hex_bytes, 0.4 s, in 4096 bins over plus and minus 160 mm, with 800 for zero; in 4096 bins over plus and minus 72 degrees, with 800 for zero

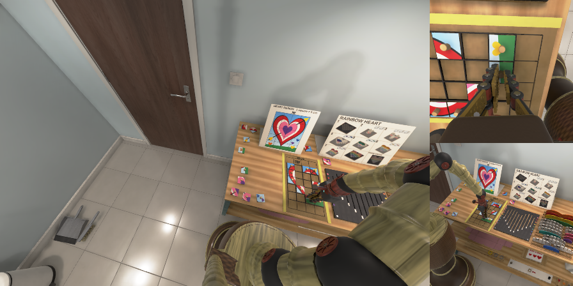R 570 880 199, -1 100 0, -17 0 -99, 9. Base. Camera 905, 0 83 56, 100 0 0

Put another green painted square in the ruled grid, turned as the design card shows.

800800800800800800CC1800800800
